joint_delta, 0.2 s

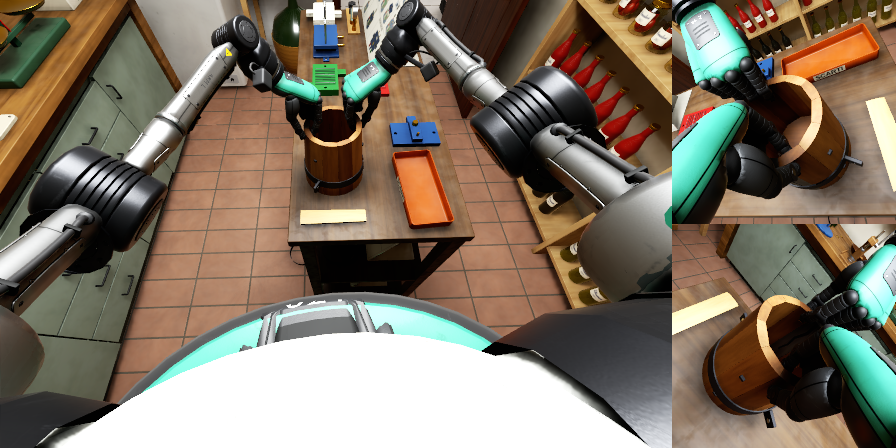R joints 64 13 -41 31 80 -88 -97, 574 -135 998, 2 3 -100, -22 98 2, 0, tips 19 37 124, 19 59 126, 7 45 63, -11 43 56, -22 42 51. L joints 57 5 -42 50 -113 79 132, 548 -9 1010, -15 3 -99, -22 97 6, 0, tips 18 -36 124, 18 -58 126, 7 -45 62, -10 -43 56, -22 -42 51. Torso joints 421. Base. Head -8 62. Camera 67 -9 1461, 46 -7 -89, -14 -99 0

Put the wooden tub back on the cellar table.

R500498500493498504494500t501518493i501480491m500500500r500500500l501500500 L496502499502500497497500t499482492i501520492m500500500r500500500l501501500
